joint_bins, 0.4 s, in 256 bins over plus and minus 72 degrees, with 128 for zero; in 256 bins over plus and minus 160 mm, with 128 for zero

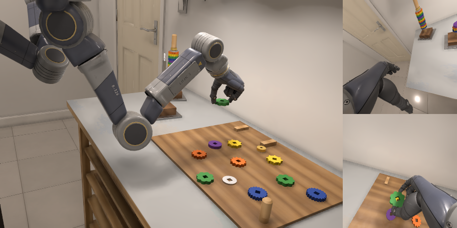R joints 64 33 -20 99 24 -89 21, 458 -503 175, 27 23 -94, 67 -74 1, 29, tips 16 16 124, 15 74 125, 7 45 63, -10 42 56, -22 42 51. L joints -53 62 61 113 -45 -97 -37, 489 163 240, 0 0 -100, -100 0 0, 96, tips 15 12 123, 21 -106 124, 4 -106 125, -13 -107 122, -28 -104 102. Torso joints 559. Base. Camera -504 -727 501, 86 36 -37, 40 -91 5

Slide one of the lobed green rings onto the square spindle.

115 141 122 128 138 119 132 35 128 128 128 128 128 128 128 128 128 128 128 128 128 128 128 128 128 128 128 128 128 128 255 128 128 128 128 128 128 128 128 128 128 128 128 128 128 128 128 128 128 128
